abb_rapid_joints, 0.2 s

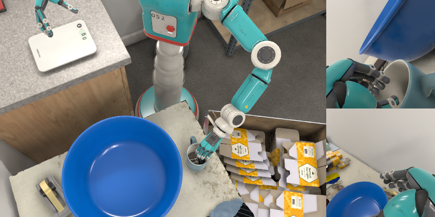R joints 109 52 -41 94 -94 90 -91, 369 -147 1263, 27 80 -54, 93 -36 -8, 63, tips 10 -8 81, 14 69 82, 3 70 83, -8 70 80, -19 69 68. L joints 73 65 -103 83 41 3 41, 422 247 840, 34 -14 -93, -85 37 -36, 16, tips 10 -16 81, 14 -42 83, 3 -42 82, -8 -42 80, -18 -43 72. Torso joints 353. Camera 730 217 1796, -40 -13 -91, -33 94 1
T_ROB_R: MoveAbsJ [109.2,51.6,-41.4,94.2,-93.7,89.6,-91.0], vmax, fine, tool0;
T_ROB_R: g_MoveTo 63.4;
T_ROB_R: Set_thumb [9.8,-7.6,81.3];
T_ROB_R: Set_index [13.9,69.4,82.1];
T_ROB_R: Set_middle [2.6,69.8,82.7];
T_ROB_R: Set_ring [-8.3,70.1,80.3];
T_ROB_R: Set_little [-18.6,68.6,67.6];
T_ROB_L: MoveAbsJ [73.0,65.3,-103.3,82.8,41.3,3.4,40.6], vmax, fine, tool0;
T_ROB_L: g_MoveTo 16.1;
T_ROB_L: Set_thumb [9.9,-15.9,81.1];
T_ROB_L: Set_index [13.9,-41.9,82.9];
T_ROB_L: Set_middle [2.7,-41.8,82.4];
T_ROB_L: Set_ring [-8.2,-42.3,80.5];
T_ROB_L: Set_little [-18.1,-42.5,71.8];
Set_torso [353.0];

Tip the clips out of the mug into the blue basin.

T_ROB_L: MoveAbsJ [79.1,69.7,-107.4,89.3,41.0,1.1,42.2], vmax, fine, tool0;
T_ROB_L: g_MoveTo 26.7;
T_ROB_L: Set_thumb [9.9,-10.4,81.7];
T_ROB_L: Set_index [13.9,-46.9,82.9];
T_ROB_L: Set_middle [2.7,-46.8,82.4];
T_ROB_L: Set_ring [-8.2,-47.2,80.5];
T_ROB_L: Set_little [-18.0,-49.1,71.9];
